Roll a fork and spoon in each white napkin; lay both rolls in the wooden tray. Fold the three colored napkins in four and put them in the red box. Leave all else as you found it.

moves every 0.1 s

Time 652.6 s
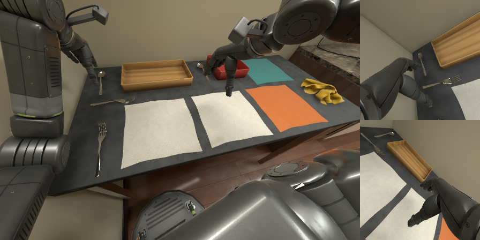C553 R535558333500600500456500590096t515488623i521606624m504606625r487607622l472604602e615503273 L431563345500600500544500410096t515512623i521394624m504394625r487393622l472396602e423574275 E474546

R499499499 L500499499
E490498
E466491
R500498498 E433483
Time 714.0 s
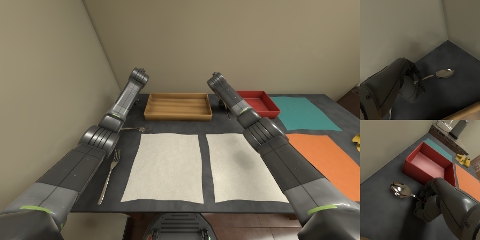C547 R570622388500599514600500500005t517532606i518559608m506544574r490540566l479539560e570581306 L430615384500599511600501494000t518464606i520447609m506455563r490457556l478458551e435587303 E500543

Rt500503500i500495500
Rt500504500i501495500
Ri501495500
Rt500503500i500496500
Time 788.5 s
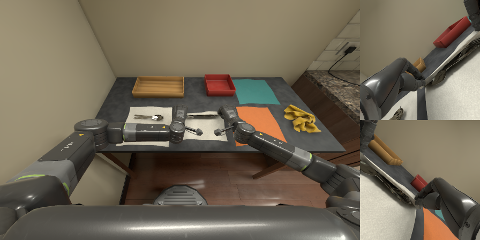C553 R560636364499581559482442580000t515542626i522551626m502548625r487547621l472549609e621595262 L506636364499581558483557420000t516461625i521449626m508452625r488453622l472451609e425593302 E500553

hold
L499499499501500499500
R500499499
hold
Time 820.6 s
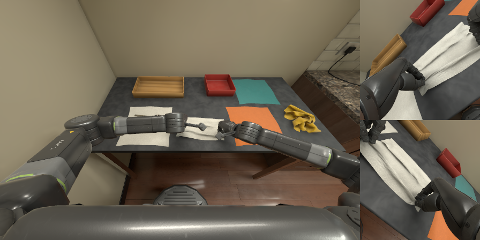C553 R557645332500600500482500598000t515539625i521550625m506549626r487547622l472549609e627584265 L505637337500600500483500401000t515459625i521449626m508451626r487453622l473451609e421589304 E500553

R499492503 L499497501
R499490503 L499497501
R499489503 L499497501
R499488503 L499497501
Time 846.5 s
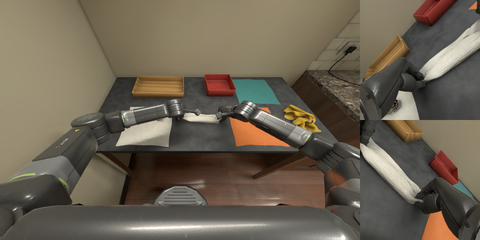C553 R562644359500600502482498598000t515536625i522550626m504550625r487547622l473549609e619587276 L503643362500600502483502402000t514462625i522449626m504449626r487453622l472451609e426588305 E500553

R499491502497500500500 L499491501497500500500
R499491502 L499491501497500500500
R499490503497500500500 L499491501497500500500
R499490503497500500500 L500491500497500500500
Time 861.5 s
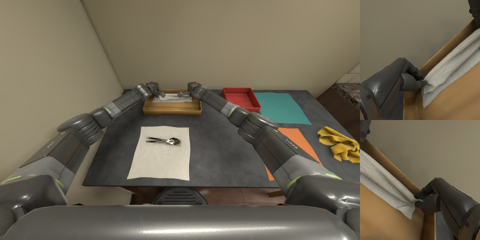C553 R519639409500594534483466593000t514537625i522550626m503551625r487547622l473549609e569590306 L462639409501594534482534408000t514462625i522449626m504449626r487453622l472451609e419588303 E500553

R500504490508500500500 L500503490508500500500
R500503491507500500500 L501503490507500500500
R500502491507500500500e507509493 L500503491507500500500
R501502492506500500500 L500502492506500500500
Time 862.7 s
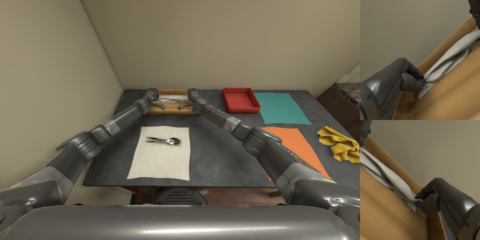C553 R519642403500585553483448583000t514538624i522550626m503551626r487547622l473549609e575600298 L462642403501585553483552417000t514461625i522449626m504449626r487453622l472451609e414600292 E500553

hold
hold
hold
hold
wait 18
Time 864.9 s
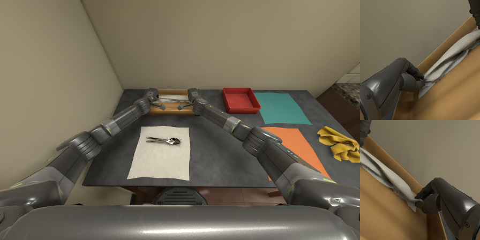C553 R519642403500585553483448583000t514538624i522550626m503551626r487547622l473549609e575600298 L462642403501585553483552417000t514461625i522449626m504449626r487453622l472451609e414600292 E500553

hold
hold
hold
hold
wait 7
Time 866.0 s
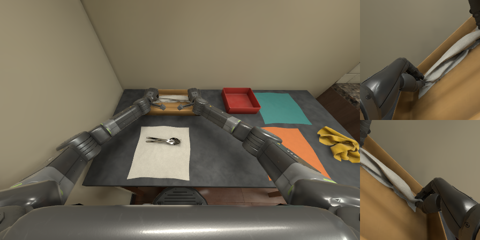C553 R519642403500585553483448583000t514538624i522550626m503551626r487547622l473549609e575600298 L462642403501585553483552417000t514461625i522449626m504449626r487453622l472451609e414600292 E500553

hold
hold
hold
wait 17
R501499497 L500499497
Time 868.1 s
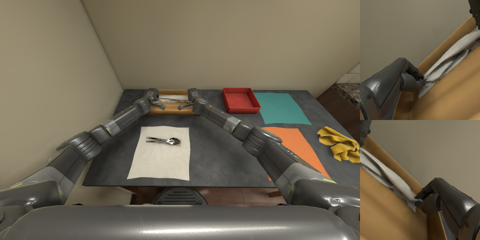C553 R519642403500585553483448583000t514538624i522550626m503551626r487547622l473549609e575600298 L462642403501585553483552417000t514461625i522449626m504449626r487453622l472451609e414600292 E500553

R501499496499500500500 L500499495
R501499494 L500499494499500500500
R500499493498500500500 L500499493498500500500
R500500492 L501499493
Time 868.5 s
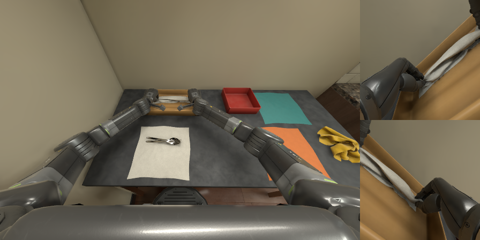C553 R519642401500586551483449585000t514538624i522551626m503551626r487547622l473549609e577600298 L462642401501586551483551416000t514461625i522449626m504449626r487453622l472451609e413600291 E500553

R500500493498500500500 L501499493499500501500
R500500493 L501500493499500500500
R501500494 L500500494499500500500
R501500496 L500500496499500500500
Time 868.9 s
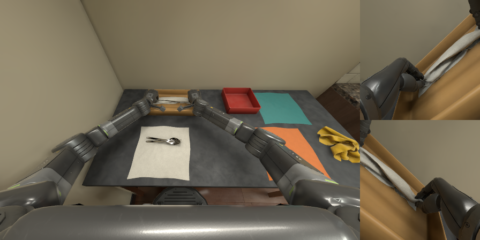C553 R519642399500586550483450585000t514538624i522551626m503551626r487547622l473549609e578601297 L462642399500586550483550415000t514461625i522449626m504449626r487453622l472451609e411600291 E500553

L500499498
hold
hold
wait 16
R500499499498500500500t505533484i497480491m501491495r500501500l499502501 L500498499499500500500t505464482i497520491m501509495r500499500l500499500
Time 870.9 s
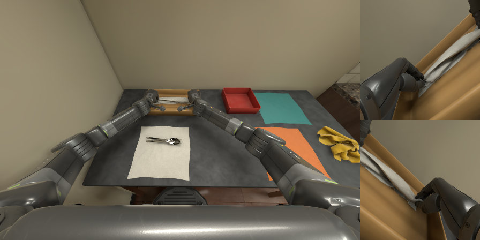C553 R519642399500586550483450585000t514538624i522551626m503551626r487547622l473549609e578601297 L462642399500587550483549415000t514461625i522449626m504449626r487453622l472451609e411600291 E500553

R500498499497500500500t503518492i498492496m501500498r500507500l499507501 L500498499498500500500t503480491i499506497m501500497r500493500l500494500
R500498500497500500500t502499499i499508500m501510500r499518502l499514501 L500498499497500500500t501501497i499492499m501490499r500487501l499487501
R501498500497500500500t502490500i500515500m501513500r500513500l500515500 L501498499496500500500t501511500i499488500m500487500r500486500l500486500
R501497500497500500500t502488501i500517500m501513500r501508499l500509500 L501497500496500500500t501514500i499486499m500488500r501492499
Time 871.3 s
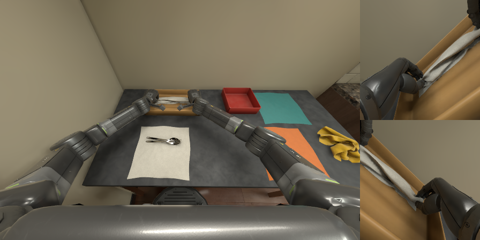C553 R519642399500588547483454587008t515536624i521558626m504560625r487562623l472562610e578600298 L462642399500588547483546413007t515463623i521442626m504440625r487441622l472439610e411598292 E500553

R500497499497500500500i500510499m500507500r501505499l501507499 L501497500497500500500t500511501i500491499m500494500r500493499l501493499
R500497499497500500500t500496500i500502499m500502500 L500498499497500500500i500497499
R500498499496500500500i500498500 L500498499497500500500i500501500m500501500l500497500
R500498500496500500500 L500498499496500500500t500503501
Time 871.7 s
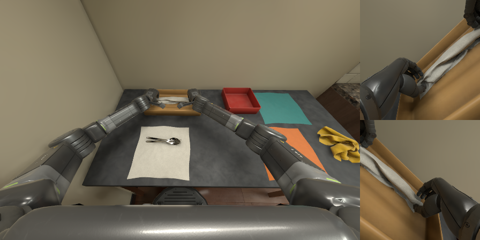C553 R519642399500591542483458589024t516528624i521567625m504566625r488566622l472568609e578598299 L462642399500590543483542411023t515472624i521433625m504434625r487434621l472432609e411596293 E500553

R500498500497500500500t499500500 L501498500497500500500
R501498500497500500500 L501498500497500500500
R501498499497500500500 L501498499497500500500
hold
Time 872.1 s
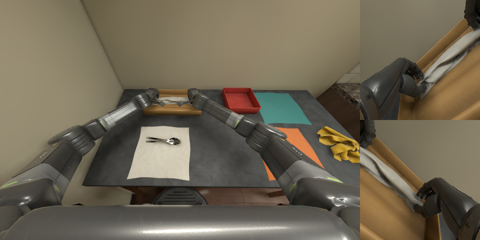C553 R519641399500592538483462591024t515527624i521566626m504566625r488567622l472569609e578596301 L462641399501592538483538409024t515473625i521434625m504434625r487434621l472432609e411594295 E500553

R500498499499500500500
Lt500499500
hold
hold
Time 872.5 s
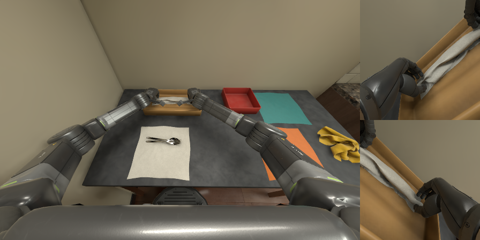C553 R519641399500593537483463591024t515527624i521566626m504566625r488567622l472569609e578596301 L462641399500593538483537409023t515473625i521434625m504434625r487434621l472432609e411594295 E500553

R501495498498500500500 L500494499498500500500
R501490498497500500500 L500490499496500500500e497487507
R501486498495500500500 L500486498495500500500
R500486497494500500500 L500486497494500501500
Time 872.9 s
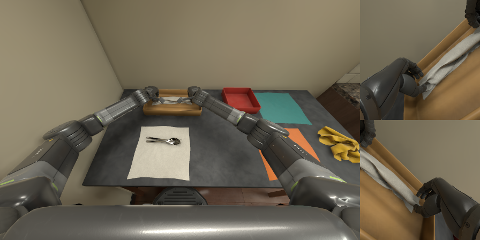C553 R519638398500595533483468593024t515527624i521566626m504566625r488567622l472569609e578594302 L462638398500594533483532407023t515473625i521434625m504434625r487434621l472432609e410590297 E500553

R500484495494500500500 L501484495494501500500
R500483494494500500500e505487505 L501483494494500500500
R501482492495500500500e506487505 L500482493495500500500
R501482491495500501500 L501482491495500500500
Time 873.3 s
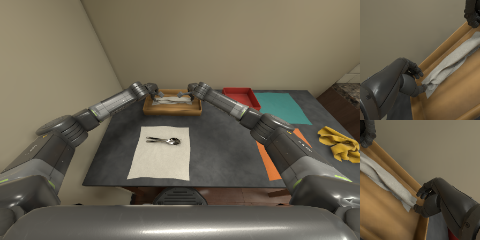C553 R519632396500597526483475595024t515527624i521566626m504566625r488567622l472569609e580589304 L462632396500597526483525405023t515473625i521434625m504434625r487434621l472432609e408585298 E500553

R501483490496500500500 L500482490496500500500
R500483489496500500500 L500483489496500500500
R500485488496500500500 L500485489496500500500
R501487489496500500500 L501487488496500500500
